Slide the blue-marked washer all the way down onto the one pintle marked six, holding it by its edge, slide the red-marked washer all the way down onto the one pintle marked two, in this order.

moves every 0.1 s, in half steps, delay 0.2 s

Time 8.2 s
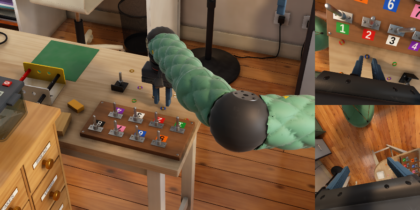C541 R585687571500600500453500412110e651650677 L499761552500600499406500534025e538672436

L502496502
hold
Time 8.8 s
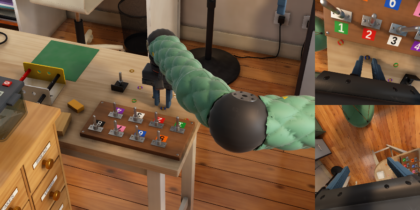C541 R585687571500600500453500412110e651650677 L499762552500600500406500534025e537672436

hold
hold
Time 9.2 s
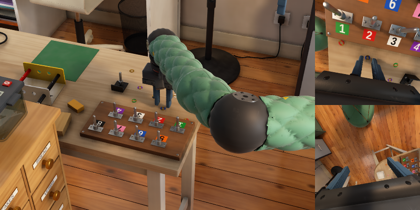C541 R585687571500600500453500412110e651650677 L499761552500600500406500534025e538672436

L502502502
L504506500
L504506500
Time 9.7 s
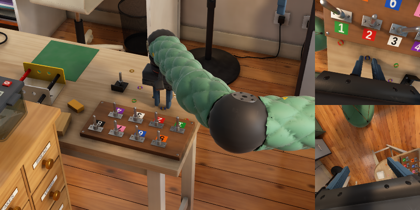C541 R585687571500600500453500412110e651650677 L499763552500600500406500534025e537673436

L502506500
L502506500
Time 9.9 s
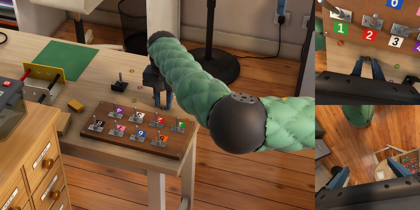C541 R585687571500600500453500412110e651650677 L499764552500600500406500534025e537673436

L502504502
L504504500e496504512
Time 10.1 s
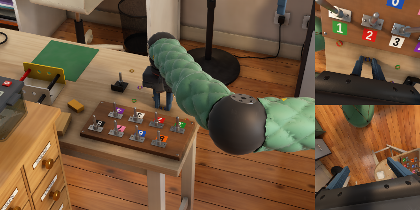C541 R585687571500600500453500412110e651650677 L499765552500600500406500534025e537673436

L502496500e494508514
hold
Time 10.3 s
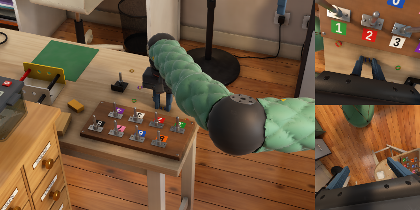C541 R585687571500600500453500412110e651650677 L499765552500600500406500534025e537673436

hold
hold
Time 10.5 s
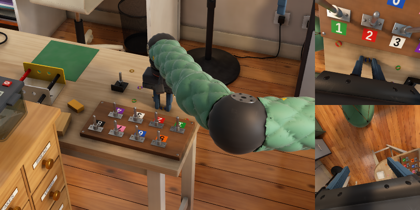C541 R585687571500600500453500412110e651650677 L499765552500600500406500534025e537674436

L504496500
hold
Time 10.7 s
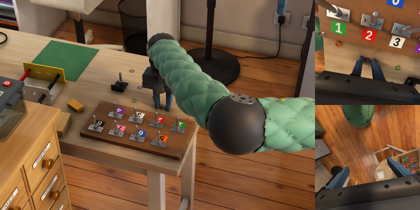C541 R585687571500600500453500412110e651650677 L499765552500600500406500534025e537674436

hold
L502498502
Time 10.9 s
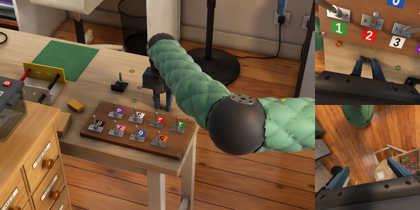C541 R585687571500600500453500412110e651650677 L499765552500600500406500534025e537674436

L502500502
hold
hold
L504500500500500500485
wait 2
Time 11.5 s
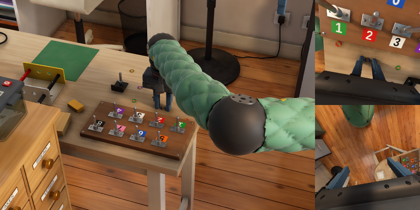C541 R585687571500600500453500412110e651650677 L499765552500600500406500534025e537674436

hold
L502488502
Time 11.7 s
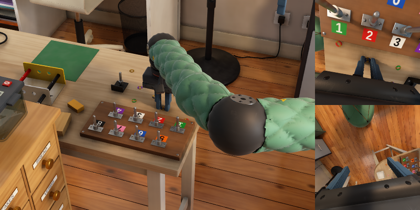C541 R585687571500600500453500412110e651650677 L499765552500600500406500534015e537674436

L502470502500500500494
L500442498500500500504
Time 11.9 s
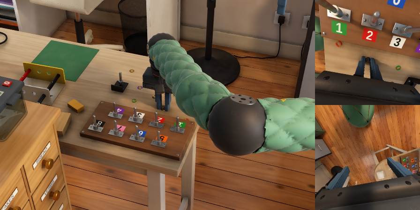C541 R585687571500600500453500412110e651650677 L499765552500600500406500534015e537674436

L498416490e508476496
L490410474e512474484
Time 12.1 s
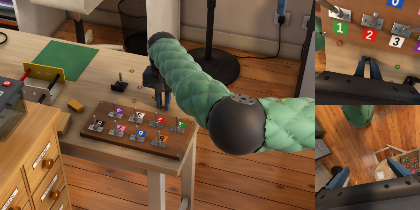C541 R585687572500600500453500412110e651650677 L499762552500600500406500534015e538672435

L479420450e513482472
L465446427e515498456
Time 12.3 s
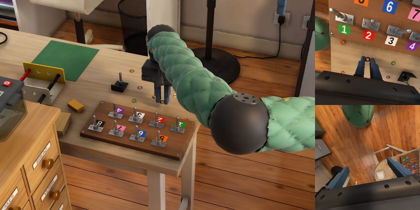C541 R585687571500600500453500412110e651650677 L498753550500600500406500534015e539669432

L458470415e515510450
L454490409e513520450
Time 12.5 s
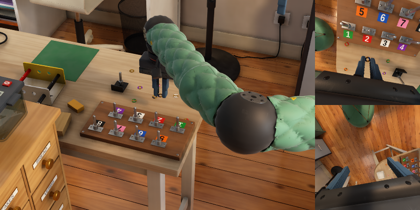C541 R586687571500600500453500412110e651650677 L495746544500600500406500534015e542667426

L454494407e515520448
R504498502 L458498413e513518458
